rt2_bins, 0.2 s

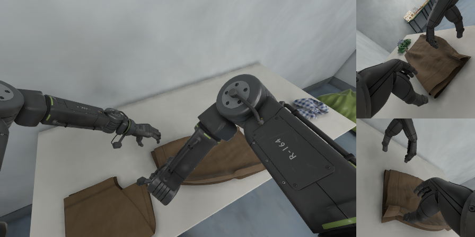R 391 25 897, 10 -2 -100, 97 -24 10, 55, tips 13 6 105, 18 73 105, 3 73 105, -11 74 102, -23 75 92. L 511 123 912, 3 -10 -99, -22 97 -11, 58, tips 13 -4 105, 18 -74 105, 3 -75 105, -10 -75 103, -24 -76 91. Base. Head 0 49. Camera 133 2 1504, 66 0 -75, 0 -100 0

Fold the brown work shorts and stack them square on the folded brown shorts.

0 123 136 123 129 132 118 80 128 128 128 128 128 128 128 128 128 128 128 128 128 128 128 129 123 119 131 128 104 73 128 128 128 128 128 128 128 128 128 128 128 128 128 128 128 128 128 128 128 128
